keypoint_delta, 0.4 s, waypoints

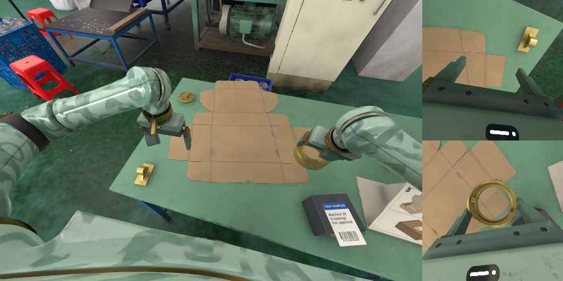R 335 430 272, 19 91 37, 88 1 -48, 97. L -130 420 291, 1 100 1, -98 1 20, 110. Base. Head 11 54. Camera 608, 0 81 58, 100 0 0

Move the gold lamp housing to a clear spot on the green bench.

R499499500509500495492500505 L498500500 B545504496
